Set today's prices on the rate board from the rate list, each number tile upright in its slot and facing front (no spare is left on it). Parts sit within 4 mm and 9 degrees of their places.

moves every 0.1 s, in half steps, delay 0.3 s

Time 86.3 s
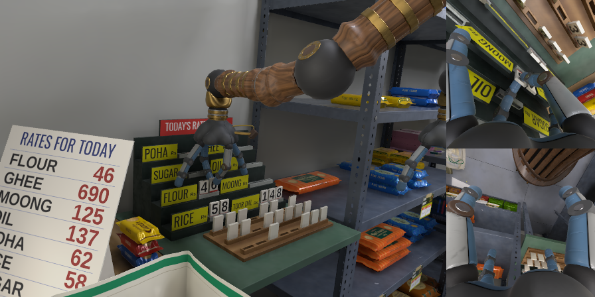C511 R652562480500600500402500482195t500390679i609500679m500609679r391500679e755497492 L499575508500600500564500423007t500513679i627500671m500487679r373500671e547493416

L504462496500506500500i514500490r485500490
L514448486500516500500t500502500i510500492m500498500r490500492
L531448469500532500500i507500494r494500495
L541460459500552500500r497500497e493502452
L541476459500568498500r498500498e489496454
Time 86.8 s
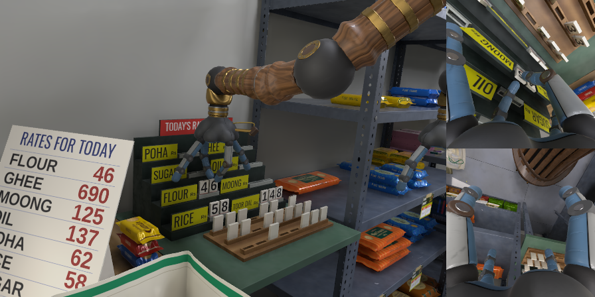C511 R652562480500600500402500482195t500390679i609500679m500609679r391500679e755497492 L499571508500600500562500422015t500517679i638500664m500483679r361500663e547492415

L539490463498578498500i501500499e489494460
L537498465498584498500e489494462
L537500465498588498500e487490460
L539502463498588498500i501500500e487486460
L537504463500586498500e487484460
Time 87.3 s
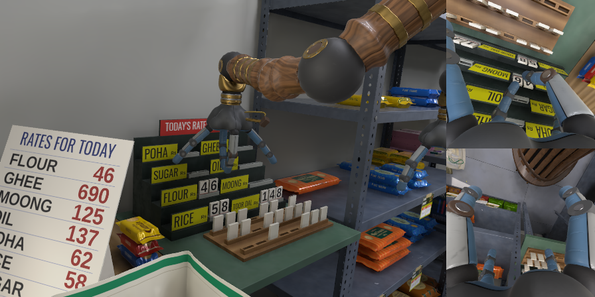C511 R652562479500600500402500482195t500390679i609500679m500609679r391500679e755497492 L509563499500600500515500401016t500518679i645500658m500482679r355500658e546493401

L537506463500586498500e485480462
L537510463500588498500e483478464
L535510465500586500500e481476467
L535512465498586500500
L535514467498586498500
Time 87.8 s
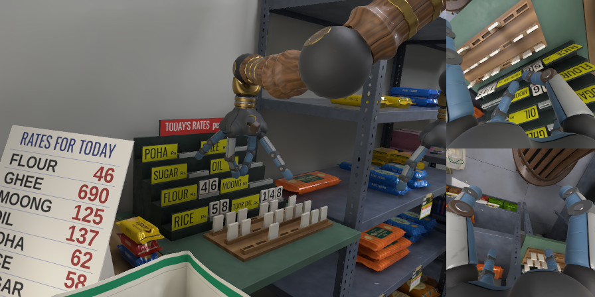C511 R652562480500600500402500482195t500390679i609500679m500609679r391500679e755496492 L518564489500600500437500422016t500518679i646500657m500482679r354500658e543490387

L535516467500586498500
L535516467500588498500
L533518467500586498500
L533520467500584498500
L537530463500578500500
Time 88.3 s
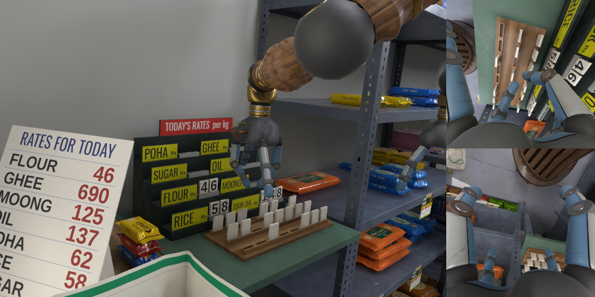C511 R652562480500600500402500482195t500390679i609500679m500609679r391500679e755497492 L527568481500600500400500495016t500518679i646500657m500482679r354500658e538483378

L543544459500568500500
L539552461500552500500
L527552473500530498500
L516540484500514498500
L508518494
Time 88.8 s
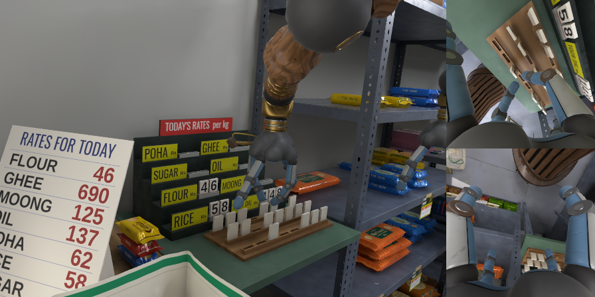C511 R652562480500600500402500482195t500390679i609500679m500609679r391500679e755497492 L537577471500600500425500566016t500518679i646500657m500482679r354500658e533475372

hold
hold
hold
L502514498
L502530498t500499499m500502499
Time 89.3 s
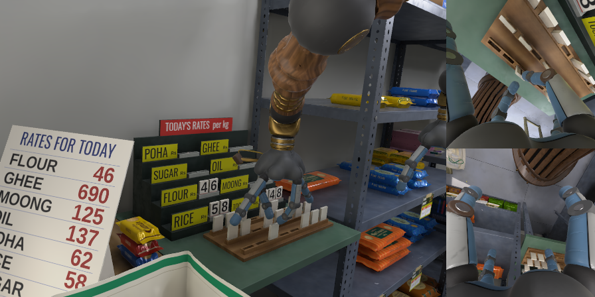C511 R652562480500600500402500482195t500390679i609500679m500609679r391500679e755497492 L541586467500600500436501577016t500518679i646500657m500482679r354500658e534476371

L502530498t500499500m500502500
L502520498502498502500t500497500m500503500
L502508498t500496500m500505500
Lt500495500m500505500
L502498498t500495500m500506500
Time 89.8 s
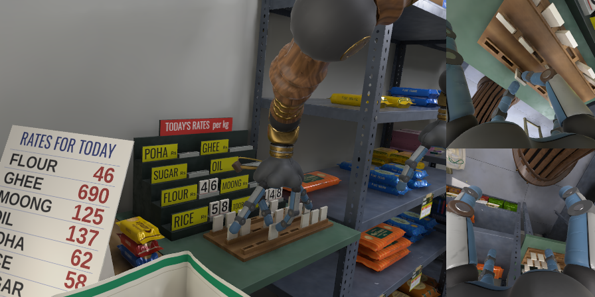C511 R652562480500600500402500482195t500390679i609500679m500609679r391500679e755497492 L541591467500600500436501577014t500517679i646500657m500483679r354500658e535478372

Lt500495500m500506500
Lt500499499m500503498
Lt500497497i497500502m500507495r503500503
Lt500496497i494500505r507500506
Lt500495497i492500506m500507496r508500506
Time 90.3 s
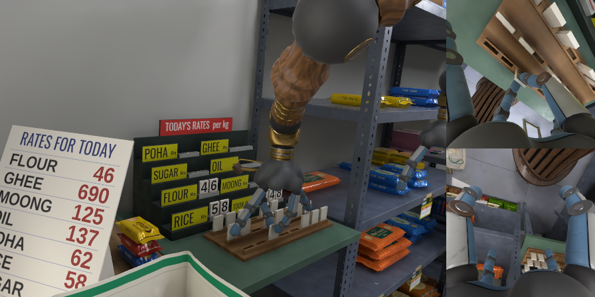C511 R652562480500600500402500482195t500390679i609500679m500609679r391500679e755497492 L541592467500600500435500576004t500511680i646500657m500488681r354500658e536478372

L502496498t500495498i492500506r508500506
L502492498i492500506r508500506
L502474498i492500505r507500505
L502452502500496500500i493500505r508500505
L504430518500488500500i493500504r508500505
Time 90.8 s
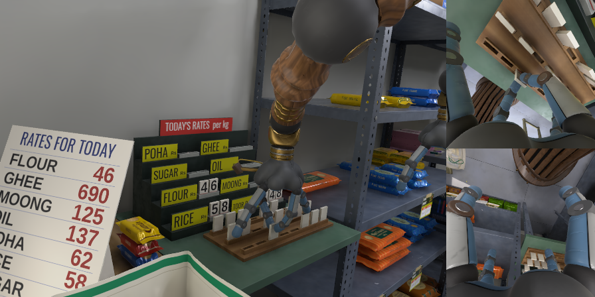C511 R652562480500600500402500482195t500390679i609500679m500609679r391500679e755497492 L541592467500600500435500576003t500511679i637500664m500489679r362500663e536478372

L507418536500476500500
L507430546498456500500
L505452548498438500500e517534534
L505466548500424500500
L505472544500416500500
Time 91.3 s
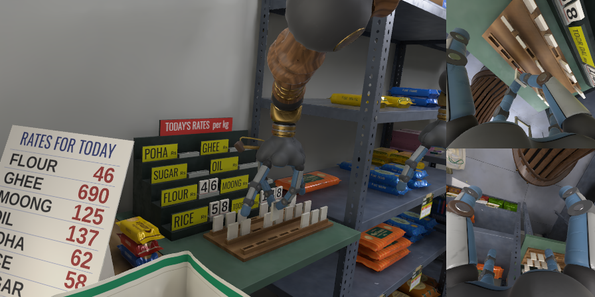C511 R652562480500600500402500482195t500390679i609500679m500609679r391500679e755497492 L541576473500600501425499566003t500511679i627500671m500489679r373500671e533475372

L505476542500412500500
L505478544500412500500
L505478548500414502500
L503480548500414502500
L503484548500412502500
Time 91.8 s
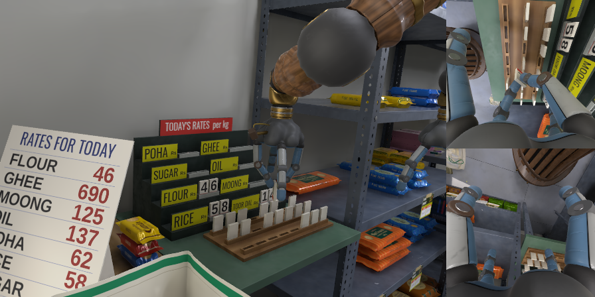C511 R652562480500600500402500482195t500390679i609500679m500609679r391500679e755496492 L542568485501600500400501496003t500511679i627500671m500489679r373500671e540486380

L503486548500412502500
L501488548500414502500
L501488548500414502500
L501490548502412502500e526520559
L499494548502412502500e523514557
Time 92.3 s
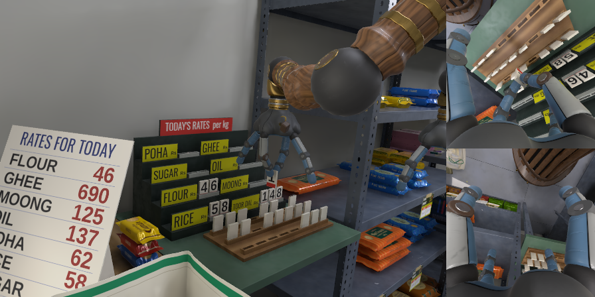C511 R652562480500600500402500482195t500390679i609500679m500609679r391500679e755496492 L542563499501600499437500423003t500511679i627500671m500489679r373500671e550498394

L495496550500412502500e522510559
L497498552500412502500e522506563
L492502558502418502500e516498564
L488508566502426502500e508488568
L480522576502446502500e500474578
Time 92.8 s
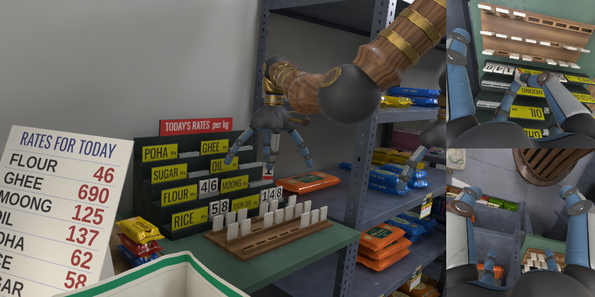C511 R652562480500600500402500482195t500390679i609500679m500609679r391500679e755497492 L540562513501600499516499401003t500511679i627500671m500489679r373500671e558503410

L472534579502466502500e494462584
L474534563502484502500
L479526539504496502500
L488512516
hold
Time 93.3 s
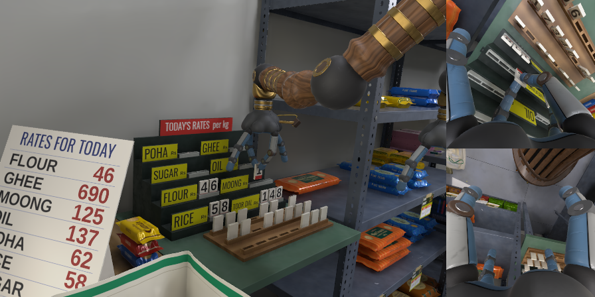C511 R652562480500600500402500482195t500390679i609500679m500609679r391500679e755497492 L535569533501600498564498423003t500511679i627500671m500489679r374500671e559498430

hold
L502496498502500502500
hold
hold
L502498498
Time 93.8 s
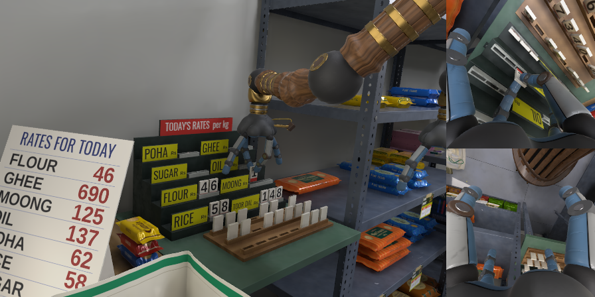C511 R652562479500600500402500482195t500390679i609500679m500609679r391500679e755497492 L533572536501600500565499424003t500511679i627500671m500489679r374500671e559495435

L502500498498500498500
L504504498496498498500
L504506500
L502508500
L500508498500500500500
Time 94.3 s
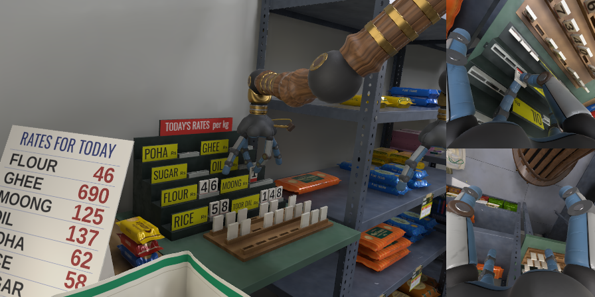C511 R652562480500600500402500482195t500390679i609500679m500609679r391500679e755497492 L532572536501600499565498424003t500511679i627500671m500489679r374500671e559495435

L502508496
hold
hold
hold
L502498498t500498499m500504498
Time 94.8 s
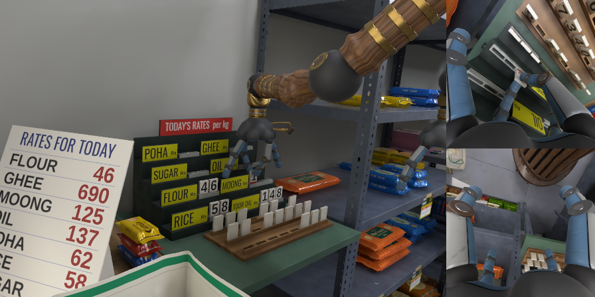C511 R652562480500600500402500482195t500390679i609500679m500609679r391500679e755497492 L533575536502600498565497424003t500511679i627500671m500489679r374500671e560495437

Lt500501500m500501500
Lm500499500
Lt500502500m500498500
Lt500502500m500497500
Lt500502500
Li505500497m500498500r495500497
Li511500493r488500492
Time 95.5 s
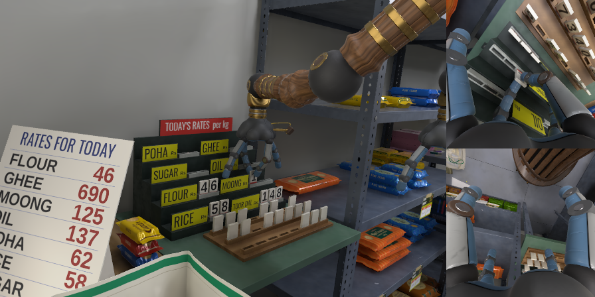C511 R652562480500600500402500482195t500390679i609500679m500609679r391500679e755497492 L533575536501600498565497424007t500513679i627500671m500487679r373500671e560495437

L504484496t500503500i512500492m500497500r486500490
L504462494500502500500i511500493r487500491
L504444482500510500500i509500494m500498500r491500493
L509438460500522500500i506500495e481502465
L511446450500540498500i503500497r497500498
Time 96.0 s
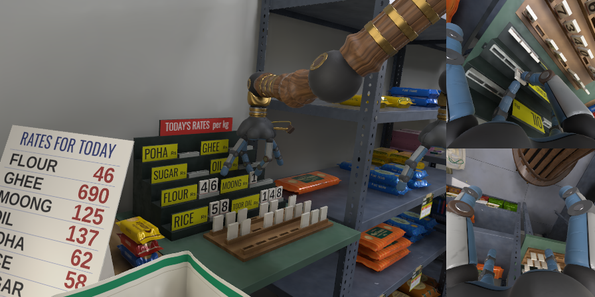C511 R652562480500600500402500482195t500390679i609500679m500609679r391500679e755497492 L533573536501600498565498424012t500516679i637500664m500484679r362500664e560495437

L511464454500558498500i504500497
L511480462500572498500
L509490466500582498500i504500496e475488471
L509492466500586498500i501500499r499500499e471484471
L509496466500588498500e473484469
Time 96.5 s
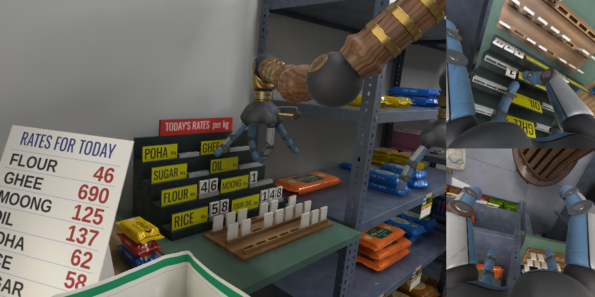C511 R652562479500600500402500482195t500390679i609500679m500609679r391500679e755497492 L535560526501600499534499406015t500517679i644500660m500483679r354500658e556497426

L509500464500588498500e473484471
L507504464500586498500e473482471
L509508466500586498500r498500498e475482471
L509512470500586500500e475480475
L509518472500586500500e477478477
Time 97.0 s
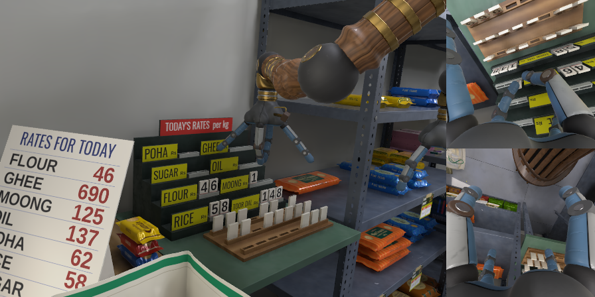C511 R652562480500600500402500482195t500390679i609500679m500609679r391500679e755497492 L536560517501600499453499412015t500517679i646500658m500483679r356500659e549494415

L507520474500588498500e476476481
L507524476500588498500e476476485
L507526480502586498500e476476489
L504528482502586500500
L504528486502590500500
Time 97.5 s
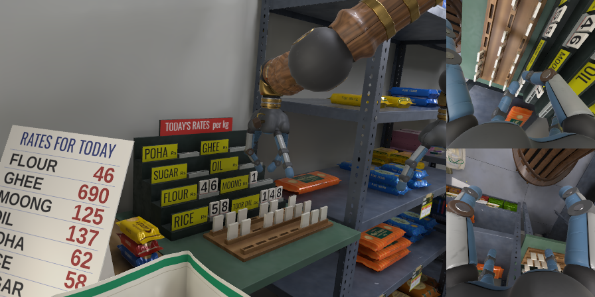C511 R652562480500600500402500482195t500390679i609500679m500609679r391500679e755496492 L538565510500600499403500476015t500518679i646500658m500483679r356500659e542489407

L504536488500588500500
L504548488500580500500
L504556488502564500500
L504556492502540500500
L504540494500520500500
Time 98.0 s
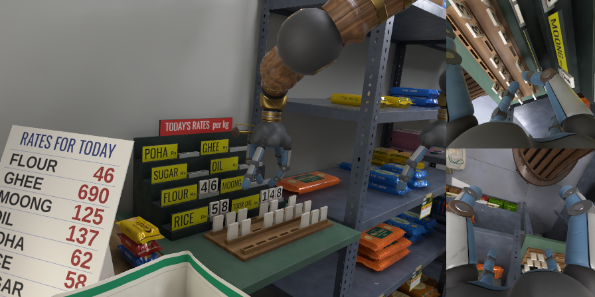C511 R652562480500600500402500482195t500390679i609500679m500609679r391500679e755497492 L539575506500600499417500557015t500517679i646500658m500483679r356500659e536482404

L502518496500506500500
hold
hold
hold
L502512498
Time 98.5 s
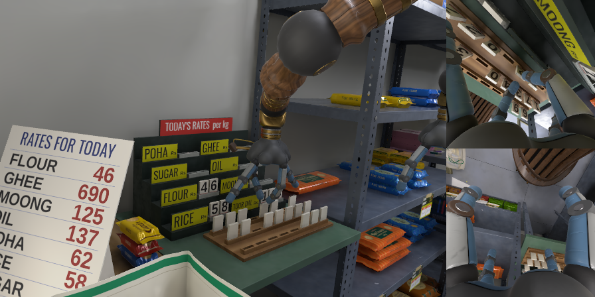C511 R652562480500600500402500482195t500390679i609500679m500609679r391500679e755497492 L539586505500600500436500577015t500517679i646500658m500483679r356500659e537482406

L504528498t500499500m500501500
L504528498
L502520498t500497500m500504500r498500498
L502508498t500495500m500506500
Lt500494500m500506500
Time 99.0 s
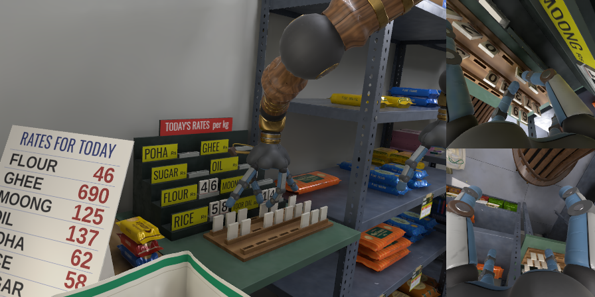C511 R652562480500600500402500482195t500390679i609500679m500609679r391500679e755497492 L539590505500600500435501576015t500517679i646500658m500483679r356500659e538484406

Lt500494500m500507499
Lt500494500m500507499
L502498500t500497497i499500501m500506496r498500498
Lt500496496i493500506m500508494r502500501
Lr504500503
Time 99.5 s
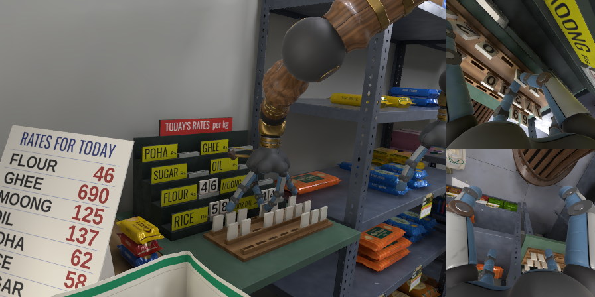C511 R652562480500600500402500482195t500390679i609500679m500609679r391500679e755497492 L539592505500600500435500576004t500511680i646500658m500488680r357500660e539485407

L502492498i492500506m500507496r504500503
L502474496500498500500i492500506m500506497r503500502
L500454498500494500500i492500506r502500501
L502436500500482502500i492500505
L504426498500468500500
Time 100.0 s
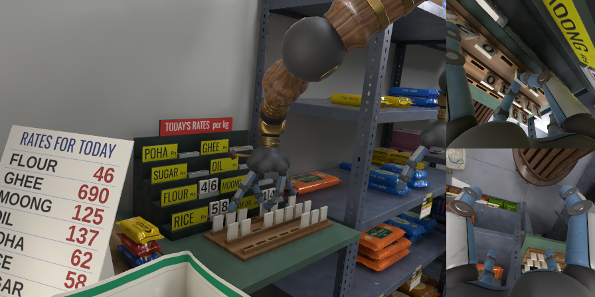C511 R652562480500600500402500482195t500390679i609500679m500609679r391500679e755497492 L539591505500600500435500576003t500511679i638500664m500489679r364500666e539485407

L506436500500452500500e496494496
L506450504500436500500i497500502r495500496
L508460508498424500500
L510464510498418498500
L512466514500416500500
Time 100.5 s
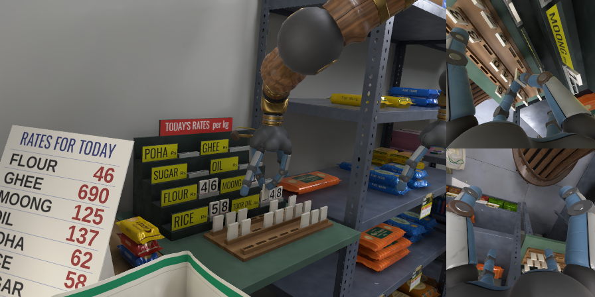C511 R652562480500600500402500482195t500390679i609500679m500609679r391500679e755497492 L539575505500600501416499553003t500511679i629500670m500489679r370500671e536482403

L514468518500416500500
L513470520500416500500
L513474524498416500500
L515478528498416502500
L513480530500418502500e527518539
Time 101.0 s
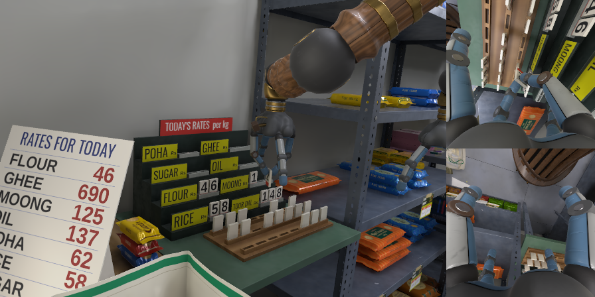C511 R652562480500600500402500482195t500390679i609500679m500609679r391500679e755497492 L541565510500600501403501477003t500511679i626500672m500489679r371500671e542489404

L513484530500418502500e525516539
L511486530500416500500e527516543
L511492534500416500500e531516545
L509496536500416502500e531512545
L507500536500416502500e529510545
